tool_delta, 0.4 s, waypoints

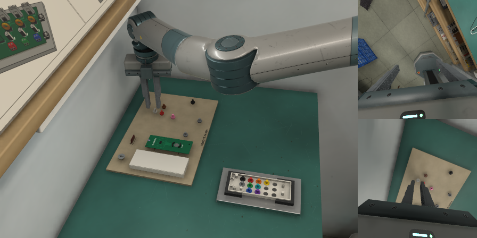R -112 734 928, 1 100 1, 100 -1 -6, 20. L 592 461 161, 0 100 0, -76 0 65, 128. Base. Camera 785, -3 65 76, 100 5 0

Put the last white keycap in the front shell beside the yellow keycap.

R500499504501500500500 L500500500500500500500 B500500500
